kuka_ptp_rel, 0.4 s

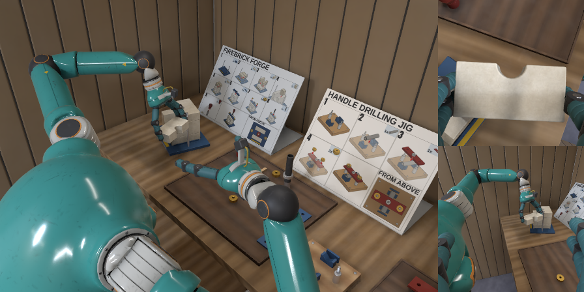R joints 54 64 20 139 128 -57 82, 301 -92 362, 1 99 -14, 100 -2 -1, 126, tips 0 -75 146, 12 74 147, -12 74 147. L joints 128 118 -100 118 -62 71 -131, 417 371 147, 18 -34 -92, -89 -46 0, 108, tips 0 62 147, 12 -63 147, -12 -63 148. Torso joints 400. Base. Camera -75 -728 895, 43 70 -57, 85 -53 0

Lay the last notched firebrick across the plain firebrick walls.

R: PTP_REL {A1 -0.20, A2 -0.14, A3 -0.08, A4 -0.02, A5 -0.08, A6 -0.06, A7 -0.15}
L: PTP_REL {A1 2.80, A2 8.48, A3 0.19, A4 -2.62, A5 -3.90, A6 4.46, A7 8.62}
L: GRIP(92.9)
